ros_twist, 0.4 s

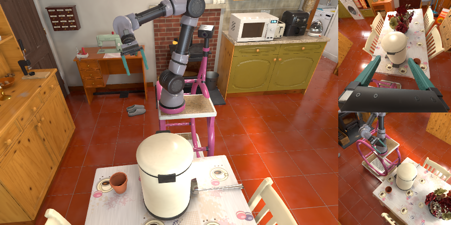R 458 -278 1388, 72 24 -65, 11 -97 -22, 80. Camera 1368 -192 1793, -80 5 -59, 8 100 -2

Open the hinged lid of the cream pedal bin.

twist: {linear: {x: 0.061, y: 0.027, z: -0.186}, angular: {x: 0.04, y: 0.60, z: -0.06}}
gripper: {position: 0.080}
